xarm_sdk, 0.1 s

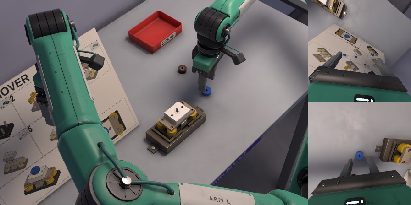R 449 -186 52, 0 1 -100, 10 99 1, 45. L 661 181 251, 0 0 -100, 0 100 0, 110. Camera 172 745 1073, 28 -59 -76, -91 -42 -1
right.set_servo_cartesian([448.6, -186.3, 51.5, 179.4, -0.1, 174.3])
right.set_gripper_position(352)
left.set_servo_cartesian([661.0, 180.8, 251.0, 180.0, -0.1, 180.0])
left.set_gripper_position(850)

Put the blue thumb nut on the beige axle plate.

right.set_servo_cartesian([448.0, -185.6, 43.7, 179.4, -0.1, 174.3])
left.set_servo_cartesian([660.8, 180.7, 251.1, 180.0, -0.1, 180.0])
